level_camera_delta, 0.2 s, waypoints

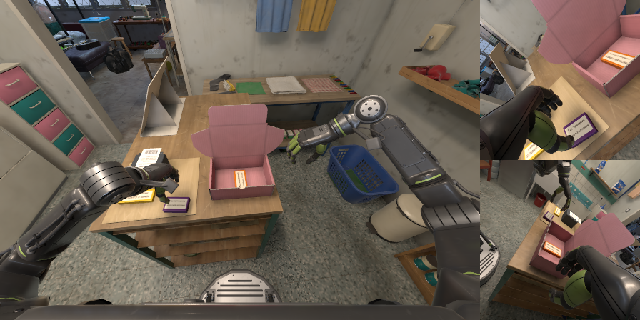R 208 404 361, -9 100 1, -99 -9 7, 35, tips 15 21 124, 21 72 125, 4 72 125, -12 73 121, -27 75 109. L -221 444 272, -1 100 1, -7 1 -100, 61, tips 15 -9 124, 21 -85 125, 4 -85 126, -13 -85 121, -28 -87 109. Base. Head 0 48. Camera 563, 0 74 67, 100 0 0

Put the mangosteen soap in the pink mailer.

R500500500500500500499t500500500i500501500m500500500r500500500l500500500 L493502496499494499501t500500500i500500500m500500500r500500500
